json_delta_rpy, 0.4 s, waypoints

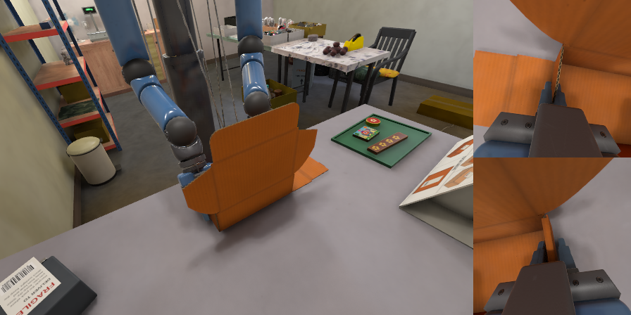R 515 -195 28, 54 -1 -84, -1 -100 1, 26. L 497 38 21, 47 1 -88, 1 -100 0, 6. Base. Camera 891 -288 495, -71 34 -61, 49 87 -9

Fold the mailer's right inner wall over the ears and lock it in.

{"right": {"position": {"x": 2.5, "y": -8.3, "z": -15.3}, "rotation": {"roll": -4.8, "pitch": -0.9, "yaw": 0.2}}, "left": {"position": {"x": -0.9, "y": -0.3, "z": -9.2}, "rotation": {"roll": 0.4, "pitch": -0.2, "yaw": 0.1}, "grip": 0.04}, "base": {"forward": 0.0, "left": 0.2, "turn_left": 0.0}}
